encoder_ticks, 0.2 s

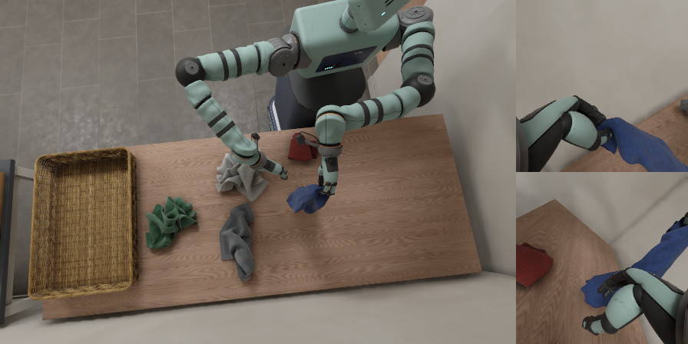R joints 40 107 -45 120 139 -35 -36, 431 -322 146, 9 11 -99, 61 78 14, 43, tips 13 11 105, 17 67 105, 4 68 105. L joints 122 6 -69 64 80 -101 122, 543 -218 352, 35 -18 -92, -94 -6 -34, 2, tips 13 -35 103, 18 -50 105, 3 -50 104. Torso joints 212. Base. Camera 620 -420 1186, -19 3 -98, 22 98 -1
2507,3269,1533,3415,3631,1650,1634,43,13,11,105,17,67,105,4,68,105,3435,2117,1264,2777,2961,901,3435,2,13,-35,103,18,-50,105,3,-50,104,212,0,0,2048

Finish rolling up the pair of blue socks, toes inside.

2507,3269,1533,3415,3631,1650,1634,44,13,11,105,17,67,105,4,67,105,3431,2104,1255,2759,2952,898,3454,0,15,-49,97,17,-39,100,4,-45,102,212,0,0,2048
